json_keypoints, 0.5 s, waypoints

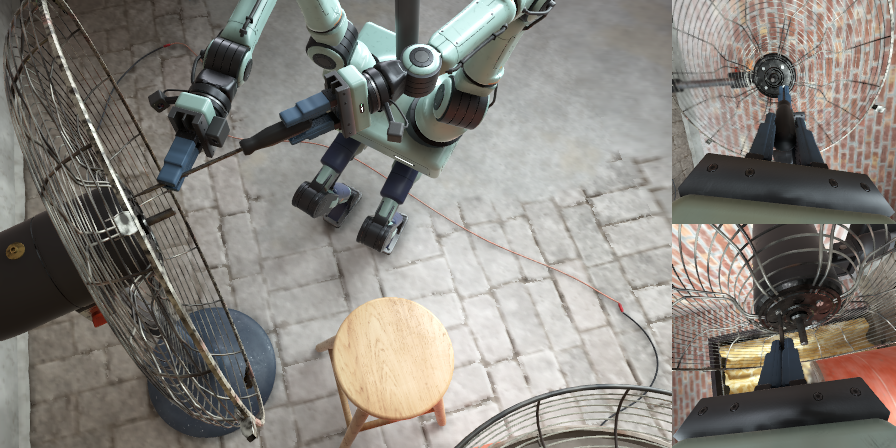R 544 -86 1066, 97 23 -2, -2 1 -100, 5. L 377 19 1071, 85 -53 -3, -11 -23 97, 26. Camera 762 321 1775, -36 -21 -91, -51 86 1
{"right": {"points": [426.9, -113.3, 1067.8, 544.0, -85.9, 1078.2, 543.4, -85.6, 1053.1]}, "left": {"points": [275.4, 82.6, 1073.8, 374.7, 13.9, 1093.1, 380.0, 24.6, 1048.3]}}

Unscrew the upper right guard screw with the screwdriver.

{"right": {"points": [428.2, -113.5, 1067.1, 545.2, -86.1, 1075.0, 544.8, -85.9, 1055.0]}, "left": {"points": [277.1, 81.5, 1073.7, 375.5, 11.3, 1098.7, 382.2, 24.7, 1042.4]}}
